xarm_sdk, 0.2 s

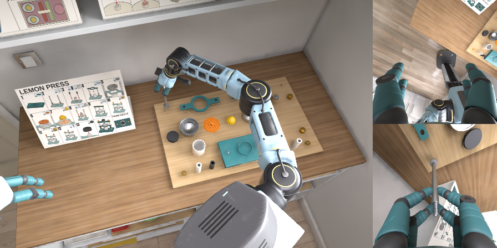R 661 -305 1071, 31 21 -93, -58 82 -1, 4, tips 19 -10 129, 19 11 130, -19 5 129, -19 -4 130. L 412 261 1467, 0 0 -100, 0 -100 0, 112, tips 19 66 131, 19 -66 131, -19 -66 131, -19 66 131. Base. Camera 98 81 2047, 33 -32 -89, -69 -72 0
right.set_servo_cartesian([660.9, -305.2, 1071.1, -179.6, 22.0, -144.6])
right.set_gripper_position(33)
right.move_thumb(19.1, -10.0, 128.9)
right.move_index(18.6, 10.6, 130.2)
right.move_middle(-18.6, 4.7, 129.4)
right.move_ring(-18.6, -4.3, 129.7)
left.set_servo_cartesian([412.2, 260.9, 1467.1, 180.0, 0.1, 0.0])
left.set_gripper_position(850)
left.move_thumb(18.6, 66.1, 131.1)
left.move_index(18.6, -66.1, 131.0)
left.move_middle(-18.6, -66.1, 131.0)
left.move_ring(-18.6, 66.1, 131.0)
base.move(0.0, 0.0, 0.0)

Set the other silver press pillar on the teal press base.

right.set_servo_cartesian([622.8, -306.9, 1089.6, -180.2, 22.0, -128.5])
right.set_gripper_position(0)
right.move_thumb(18.7, 19.7, 108.1)
right.move_index(18.6, -33.2, 90.9)
right.move_middle(-18.6, -36.7, 89.1)
right.move_ring(-18.6, 36.8, 89.6)
left.set_servo_cartesian([412.0, 261.1, 1467.2, 180.0, 0.1, 0.0])
base.move(0.0, 0.1, 0.0)
